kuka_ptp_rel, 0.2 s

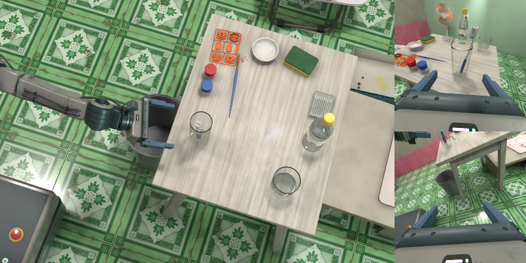R joints 46 0 26 57 -83 89, 701 -62 538, -6 83 -55, 97 -9 -24, 110. L joints -6 24 105 -12 -39 -141, 591 436 632, 87 28 -40, 30 -95 -2, 110. Torso joints 561. Camera 782 -108 2194, -7 33 -94, 95 30 4

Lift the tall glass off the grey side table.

R: PTP_REL {A1 -0.03, A2 0.01, A3 0.06, A4 0.01, A5 -0.02, A6 0.02}
L: PTP_REL {A1 1.11, A2 -0.61, A3 -0.39, A4 -0.39, A5 -1.00, A6 0.15}
